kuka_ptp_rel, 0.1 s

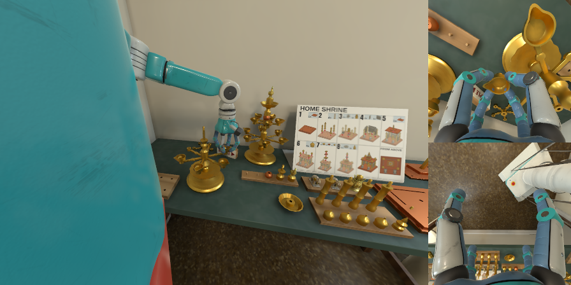R joints 64 47 -70 137 75 -94 6, 276 -151 251, 0 0 -100, -8 100 0, 126, tips 0 -73 123, 72 0 123, 0 72 123, -72 0 123. L joints 29 73 -46 93 75 -74 59, 403 479 135, 0 0 -100, -81 -58 0, 27, tips 0 20 123, 22 0 123, 0 -20 123, -19 0 123. Torso joints 559. Base. Head 60 28. Camera 121 79 421, 44 76 -47, 87 -50 0

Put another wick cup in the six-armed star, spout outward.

L: PTP_REL {A1 -0.06, A2 0.06, A3 0.03, A4 0.02, A5 0.04, A6 0.08, A7 -0.12}
L: GRIP(30.1)
L: SET_thumb({thumb_x 0.0, thumb_y 1.4, thumb_z 0.1})
L: SET_index({index_x 1.9, index_y 0.0, index_z 0.0})
L: SET_middle({middle_x 0.0, middle_y -2.3, middle_z 0.1})
L: SET_ring({ring_x -2.3, ring_y 0.0, ring_z 0.0})
